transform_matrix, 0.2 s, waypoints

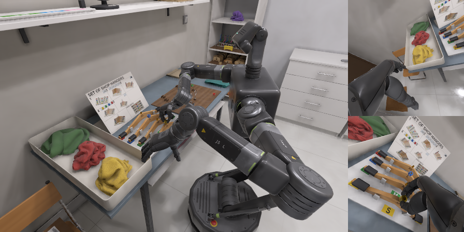R 440 -69 126, 3 -1 -100, 91 -41 4, 12, tips 15 31 124, 24 58 126, 6 59 126, -10 42 56, -22 42 51. L 355 382 294, 0 0 -100, -100 0 0, 96, tips 15 12 123, 21 -106 124, 4 -106 125, -13 -107 122, -28 -104 102. Base. Camera 233 851 806, 14 -81 -57, -99 -17 0
right matrix: 0.409 0.912 0.034 0.440 0.912 -0.409 -0.013 -0.069 0.002 0.037 -0.999 0.126; gripper: 0.012; thumb: 0.015 0.031 0.124; index: 0.024 0.058 0.126; middle: 0.006 0.059 0.126; ring: -0.010 0.042 0.056; little: -0.022 0.042 0.051
left matrix: 0.001 -1.000 -0.003 0.355 -1.000 0.000 -0.004 0.382 0.004 0.003 -1.000 0.294; gripper: 0.096; thumb: 0.015 0.012 0.123; index: 0.021 -0.106 0.124; middle: 0.004 -0.106 0.125; ring: -0.013 -0.107 0.122; little: -0.028 -0.104 0.102
base: 0.000 0.000 0.000

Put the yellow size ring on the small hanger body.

right matrix: 0.410 0.911 0.033 0.440 0.912 -0.410 -0.013 -0.069 0.002 0.036 -0.999 0.119; gripper: 0.000; thumb: 0.017 0.050 0.118; index: 0.022 0.048 0.122; middle: 0.006 0.049 0.122; little: -0.021 0.042 0.051
left matrix: 0.000 -1.000 -0.003 0.355 -1.000 0.000 -0.004 0.382 0.004 0.003 -1.000 0.294
